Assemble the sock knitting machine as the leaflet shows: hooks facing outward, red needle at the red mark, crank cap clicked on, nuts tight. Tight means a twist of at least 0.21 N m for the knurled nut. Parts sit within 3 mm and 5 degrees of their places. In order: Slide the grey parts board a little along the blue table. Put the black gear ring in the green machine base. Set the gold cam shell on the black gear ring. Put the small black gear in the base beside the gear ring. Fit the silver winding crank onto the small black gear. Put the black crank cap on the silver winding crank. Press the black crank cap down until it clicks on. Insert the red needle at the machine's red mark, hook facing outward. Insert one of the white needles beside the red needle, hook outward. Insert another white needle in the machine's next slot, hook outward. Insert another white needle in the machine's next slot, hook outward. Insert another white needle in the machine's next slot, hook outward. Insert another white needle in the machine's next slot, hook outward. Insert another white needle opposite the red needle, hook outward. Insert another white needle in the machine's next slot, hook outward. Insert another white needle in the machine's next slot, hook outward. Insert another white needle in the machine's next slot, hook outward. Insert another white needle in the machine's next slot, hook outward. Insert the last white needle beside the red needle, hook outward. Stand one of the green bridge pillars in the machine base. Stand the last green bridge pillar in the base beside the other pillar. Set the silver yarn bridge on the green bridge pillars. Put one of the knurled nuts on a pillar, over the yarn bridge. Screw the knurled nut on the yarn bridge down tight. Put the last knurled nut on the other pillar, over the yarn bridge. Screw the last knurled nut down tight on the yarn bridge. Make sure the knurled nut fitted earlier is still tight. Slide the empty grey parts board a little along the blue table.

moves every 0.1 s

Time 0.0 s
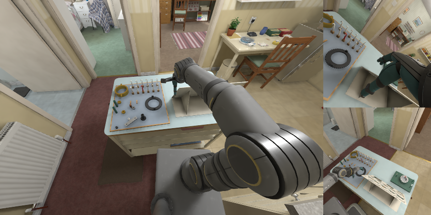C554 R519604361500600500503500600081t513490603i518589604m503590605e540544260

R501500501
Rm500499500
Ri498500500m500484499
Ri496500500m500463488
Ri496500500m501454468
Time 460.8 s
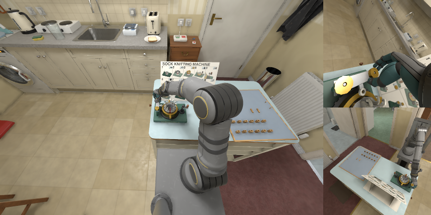C554 R494643372500600500446500584031t512517605i520561606m505562606e533552291

Rt501510500i500494500m500494500
Rt500506500i500494500m500494499
Rt500500499i500494500m500494500
Rt501508498i499496499m500496498
Rt502521494i498491497m500491496
Rt503532488i498486495m499487494
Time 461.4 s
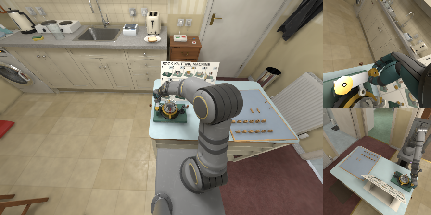C554 R494644372500600500446500584021t513522605i520555606m505555605e533552291

Rt504533486i498484494m499485493
R501499500500501500500i498483494
R501500500500508500500t503532486m500485493
R501500500500517500500
R500500500500526500500
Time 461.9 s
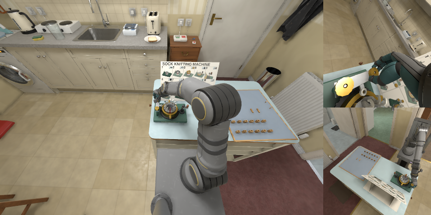C554 R494644372500600500453501588019t512523604i522555605m506555605e531551290

R500500500500533500500e458502480
R500500500500537500500
R501500501501539500500t508531486m498483493
R501499501501540499500
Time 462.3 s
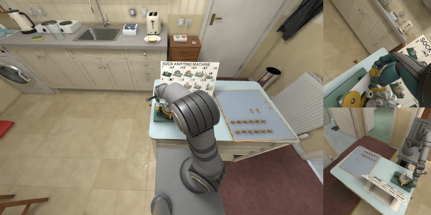C554 R494644371499600499489501599019t508524604i522554605m506557605e517553284

R501499501501540499500t511531486
R501499501501540499500
R501499501501540499500
R501499501501540499500
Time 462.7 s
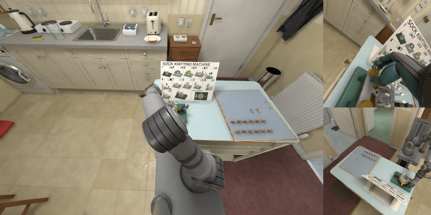C554 R494644372500600500533501595019t509524604i522554605m505556605e501560278

R501499501501540499500t512531486
R501499501500540500500
R501499501500537500500
R501499501500526500500
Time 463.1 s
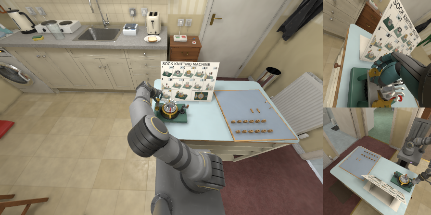C554 R494643372500600500570500572018t507524604i523553605m505556605e492570278

R501499500500515500500t515530487i495485494
hold
hold
Rt517529487m500484493
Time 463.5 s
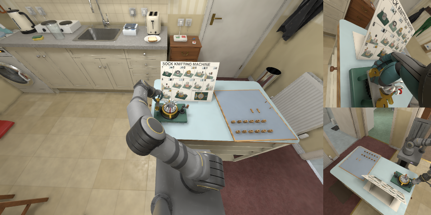C554 R494643372500600500578500563018t507524604i522554605m505556606e490572280

Rt515528488i496485494m500485493
Rt509514497i498493498m500492498
Rt499500500i500499500m499500500
Rt499499500i500501500m499501500
R501500500t500499500i500502500m499501500
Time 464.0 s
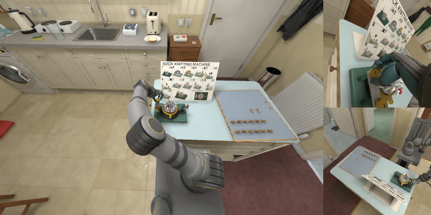C554 R494643372500600500578500562022t506522604i522556606m505558606e490572280

Rt501499500i499502500m500502500
Rt501497500i500503500m500503500
Rt504494499i499506499m500505499
Rt505496500i499504500m500502499
